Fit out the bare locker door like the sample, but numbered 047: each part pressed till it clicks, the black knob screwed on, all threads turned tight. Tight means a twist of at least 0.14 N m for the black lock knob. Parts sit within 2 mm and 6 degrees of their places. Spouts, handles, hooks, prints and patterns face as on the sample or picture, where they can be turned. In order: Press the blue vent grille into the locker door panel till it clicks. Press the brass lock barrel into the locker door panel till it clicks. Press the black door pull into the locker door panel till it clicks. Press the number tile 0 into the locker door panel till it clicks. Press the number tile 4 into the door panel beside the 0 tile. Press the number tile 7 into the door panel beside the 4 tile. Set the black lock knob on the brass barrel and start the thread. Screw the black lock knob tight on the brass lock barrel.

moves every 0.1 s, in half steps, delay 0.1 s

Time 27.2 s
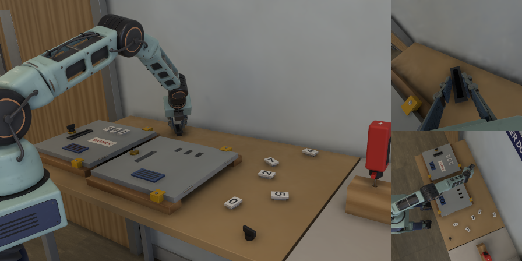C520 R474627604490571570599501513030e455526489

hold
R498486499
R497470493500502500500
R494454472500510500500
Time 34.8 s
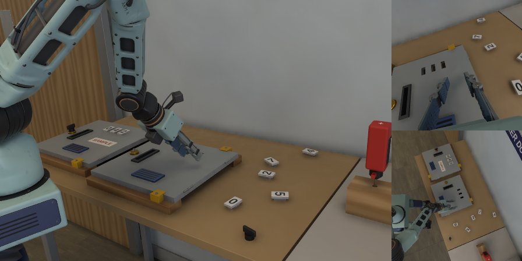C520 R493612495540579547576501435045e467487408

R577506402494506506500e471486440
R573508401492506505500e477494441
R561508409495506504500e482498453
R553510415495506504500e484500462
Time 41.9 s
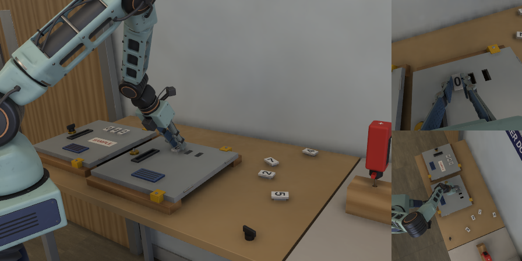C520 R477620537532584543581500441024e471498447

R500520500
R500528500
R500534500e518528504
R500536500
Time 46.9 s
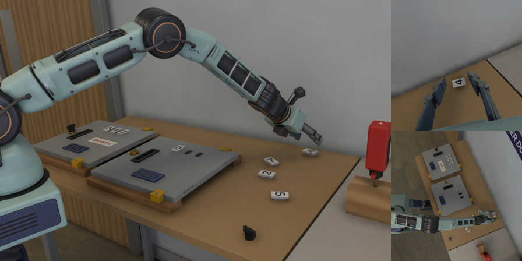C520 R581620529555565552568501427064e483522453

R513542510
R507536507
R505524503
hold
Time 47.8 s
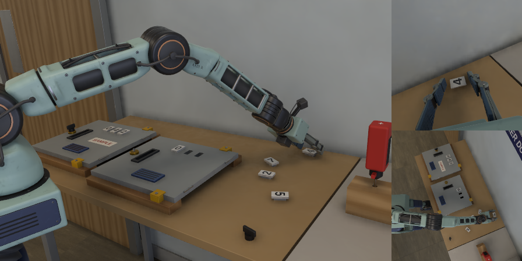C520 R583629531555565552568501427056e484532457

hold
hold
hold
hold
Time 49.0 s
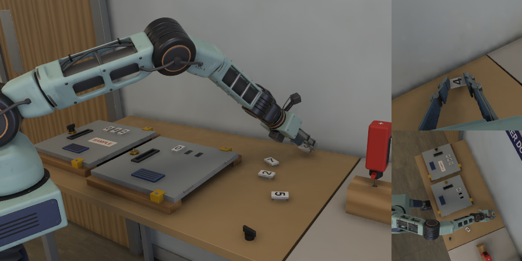C520 R578624531559566547562500422042e488528442

R478490501502510501500
R476490501500510500500
R460488501500518500500
R425480500500532500500
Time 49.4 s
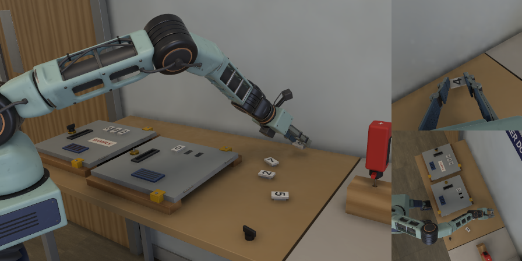C520 R573621531563565543556500417042e488526439

R395474503500544500500
R385474504500550500500e472464549
R384480501500550500500e470478564
R382484500499552502500e466486573
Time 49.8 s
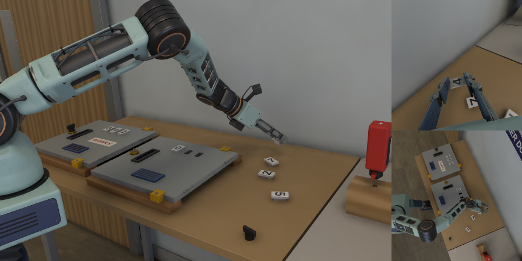C520 R554616531572565525532501405042e485519444

R381486502497552501500e464498581
R379488502499552502500
R380490501499552502500
R380492501499552502500
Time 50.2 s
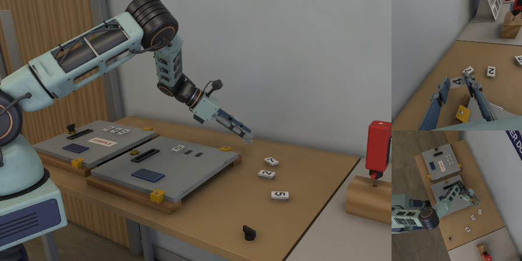C520 R526612531576565493491501400042e475518464

R382496500496552502500e456530579
R390500500496548502500e459538571
R400504499499542502500e460532560
R417508501500534500500e458520552
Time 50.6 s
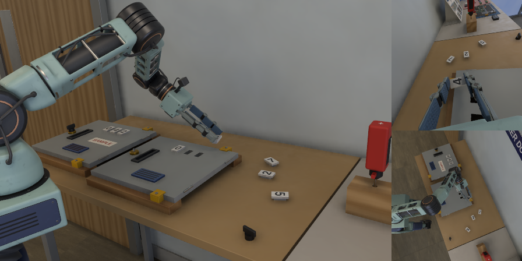C520 R505610531570565469460499409042e468522476

R439512500499526502500e461512544
R461514502499518502500e473512528
R480516502
R494516499500504500500
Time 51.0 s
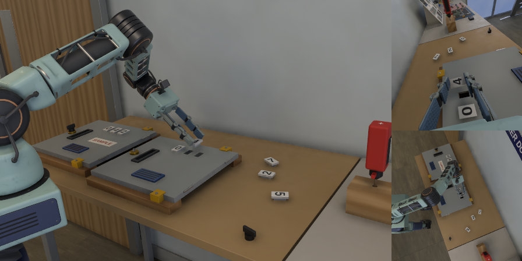C520 R491612531562564455442499418042e460526485

R498514499
hold
hold
R500500500
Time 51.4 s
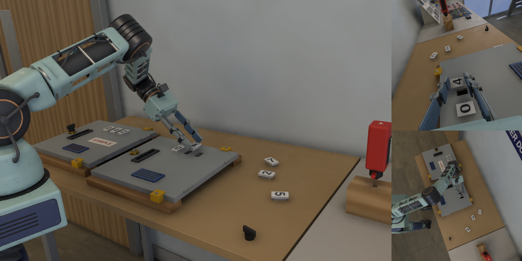C520 R490615531561564454441499420042e460528486

hold
hold
R490502505
R480506509
R478506510
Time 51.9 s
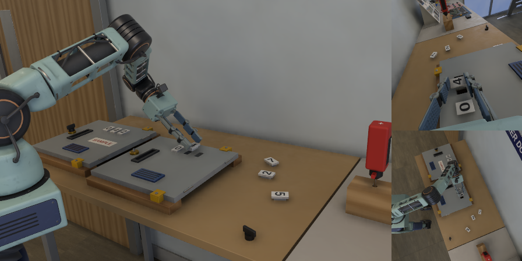C520 R489615531561564454441499419042e459528486

R484506507e485500512
R487506506e483496513
R492506505e486494508
R496510502
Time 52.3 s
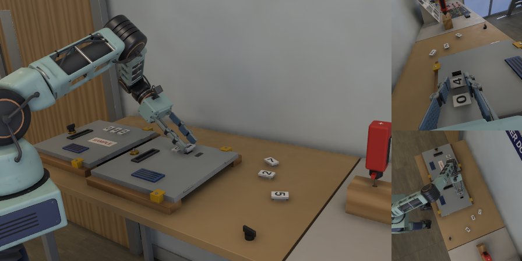C520 R485617533561564454441499419042e456528489

R500514500
R500516500
R500516500
R500512500
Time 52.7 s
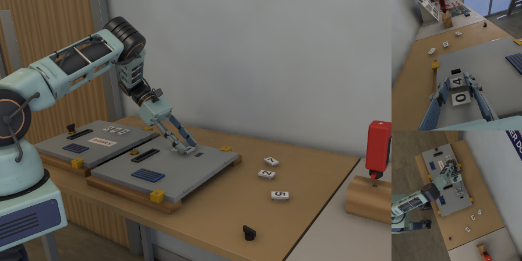C520 R485620533561564454441499420042e455530490

hold
hold
R500514500
R500522500
R500528500
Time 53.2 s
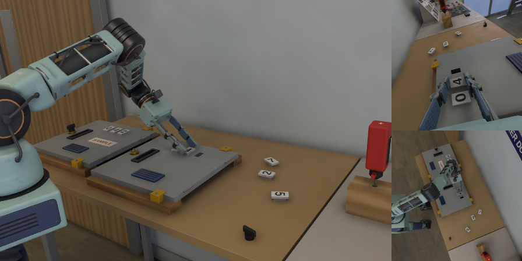C520 R485620533562563454441500420042e455530491

R500534500
hold
R500534500
hold
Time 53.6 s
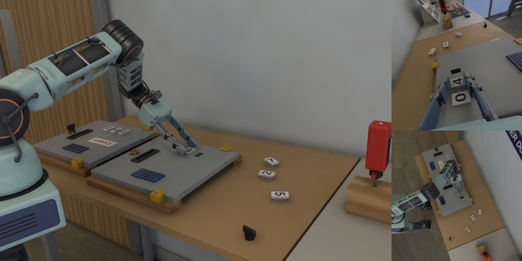C520 R485620533563562453440500420042e454531492

hold
R500522500
R500510500
R500502500
R500498500
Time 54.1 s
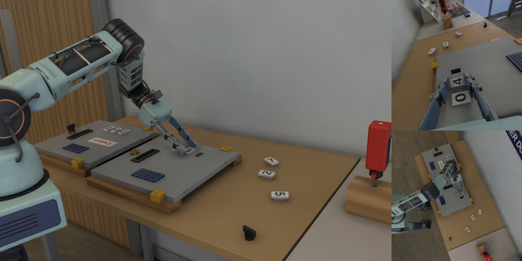C520 R485620533562563454441499420042e454530491

R500496500
hold
hold
R497498501499500502510
R497500501
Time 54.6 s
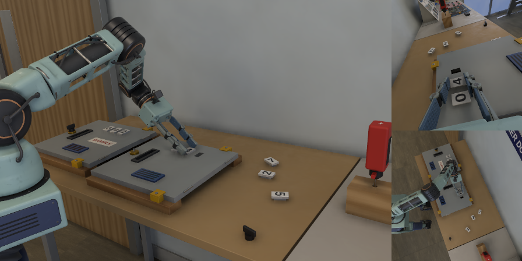C520 R485620533561564454441499420042e455529490

hold
hold
hold
hold
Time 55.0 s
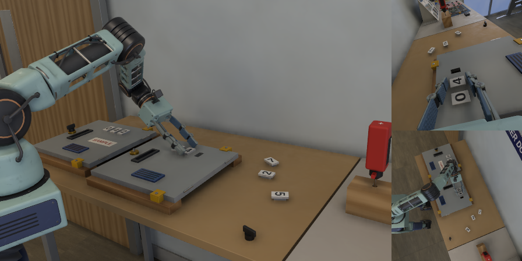C520 R485620533561564454441498420052e455529491

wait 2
R503486499502498501500
R511470497502494501500
R540464489502482501500e528456463
R570472482502466501511e543444442
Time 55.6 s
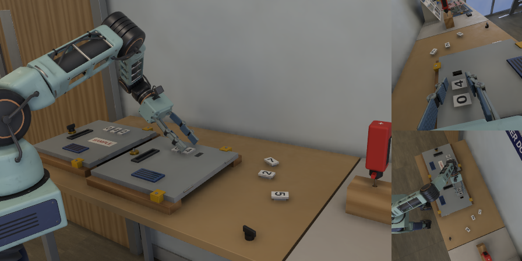C520 R487616532562565457444499417052e455526489

R595480476502456501500e552440424
R601488473502450504500
R603496474501448506500
R604498473500448504500
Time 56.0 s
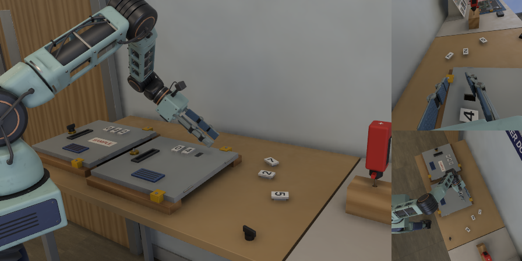C520 R507613527572567481475499403052e466514473

R604502473501448503500e543466400
R604506473501448503500
R598510474500450504500
R587512476500454504500
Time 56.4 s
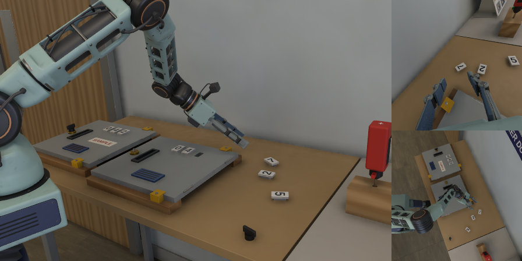C520 R530614522571569509513499401063e475506453

R574514480500462504500
R559514485501472503500
R540516489500480500500e519516465
R522516495500488500500
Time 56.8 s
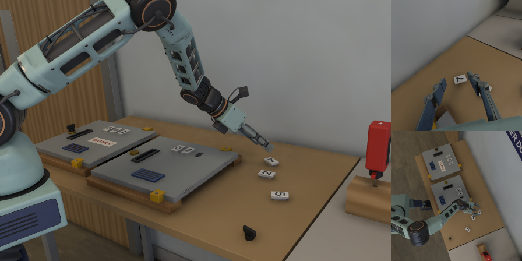C520 R544617518565572527538500408063e479505439

hold
R503502499
hold
hold
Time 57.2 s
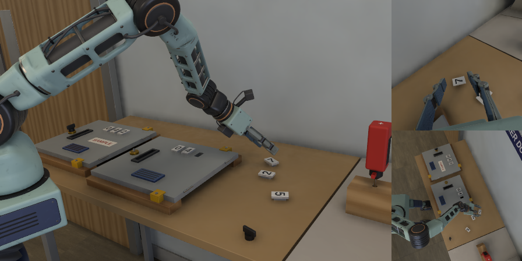C520 R546618517563572529542500409063e481507436

R502500501
hold
hold
hold
R507512504
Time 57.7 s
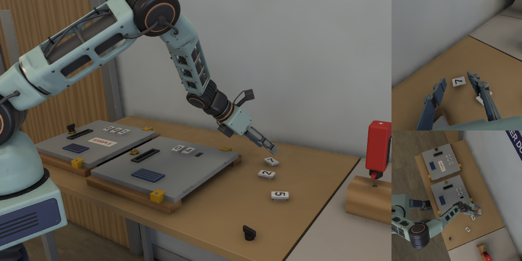C520 R546618517564572529542500409063e481507436

R515524507
R516536508
R513540506
R507536504
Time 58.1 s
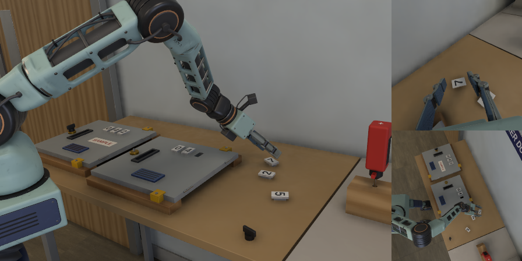C520 R549624519563572529541500409063e484514439

R503522502
R500510500
hold
hold
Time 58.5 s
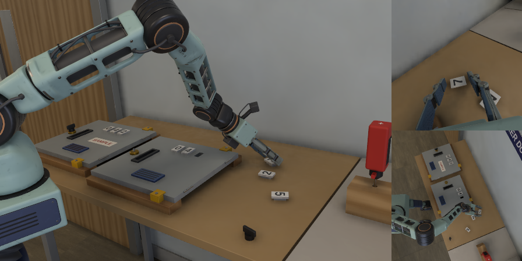C520 R549628519564572529542500409063e485516439

R500500500500500500470
hold
hold
hold
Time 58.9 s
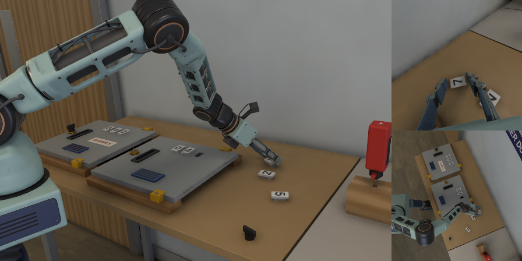C520 R549628519564572529542500409050e485516439

hold
hold
hold
hold
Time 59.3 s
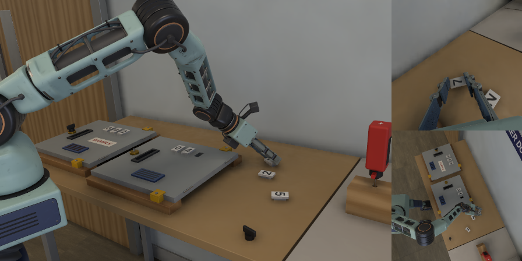C520 R549628519564572529542500409042e485516439

hold
hold
R498486499
R493472500500504500500
R472458504500518500500e483470513
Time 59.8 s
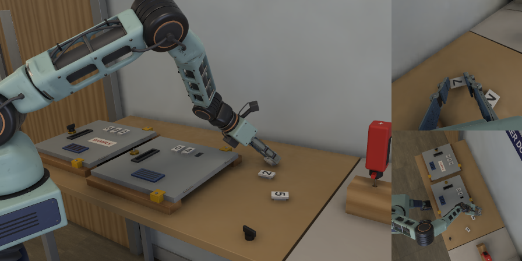C520 R549625519564571528541500409042e484514439

R448454508500532500500
R428456510500544500500
R415462511500552500500
R408468511500556500500
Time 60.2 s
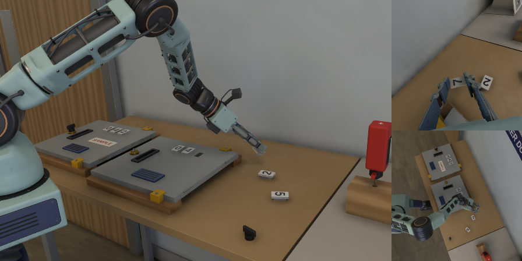C520 R537617520569571512517501401042e479508445

R407474510497556501500
R405478509497556501500e469518577
R405484509499556502500
R416492507499552502500
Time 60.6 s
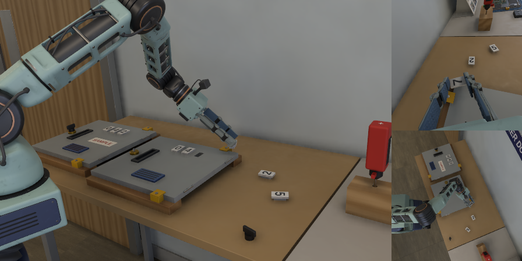C520 R515611522567571480472499404042e470510464

R421494510497548501500
R435502507498540499500
R450508504500530500500
R467514503500520500500
